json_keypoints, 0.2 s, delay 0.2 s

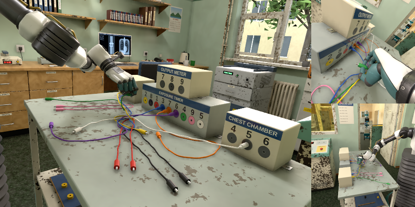R 260 -626 880, 7 -29 -95, -57 -80 20, 1, tips 19 36 106, 18 58 108, 7 45 63, -10 43 56, -22 42 51. Base. Camera -608 -790 1109, 96 6 -27, 9 -99 8
{"arm": {"points": [251.7, -591.4, 994.6, 265.6, -618.2, 878.0, 253.9, -634.6, 882.2], "thumb": [18.8, 35.7, 105.8], "index": [18.4, 57.5, 107.6], "middle": [6.7, 45.0, 62.9], "ring": [-9.8, 43.1, 55.7], "little": [-22.1, 41.6, 50.5]}, "base": [0.0, 0.0, 0.000]}

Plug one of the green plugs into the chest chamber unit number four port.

{"arm": {"points": [216.3, -637.5, 988.7, 234.7, -681.9, 878.3, 220.4, -695.1, 883.0], "thumb": [20.0, 57.7, 90.7], "index": [23.8, 35.4, 90.7], "middle": [6.7, 44.2, 63.5], "ring": [-9.9, 43.3, 55.6], "little": [-21.4, 40.8, 51.1]}}
